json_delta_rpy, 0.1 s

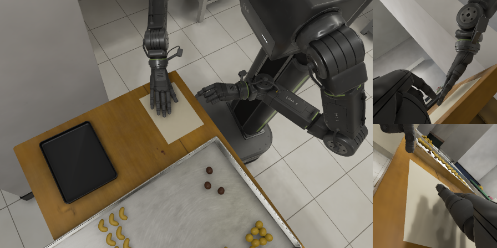R 393 3 755, 6 27 -96, 23 93 28, 23, tips 47 87 63, 22 118 84, 4 127 89, -15 122 82, -34 103 72. L 273 61 797, 73 -12 -67, -66 11 -74, 36, tips 13 -6 104, 13 -72 105, 6 -37 62, -8 -34 55, -18 -33 50. Base. Camera 581 437 1610, -24 -34 -91, -92 37 11

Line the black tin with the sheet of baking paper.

{"right": {"position": {"x": 0.0, "y": -0.1, "z": -2.4}}}
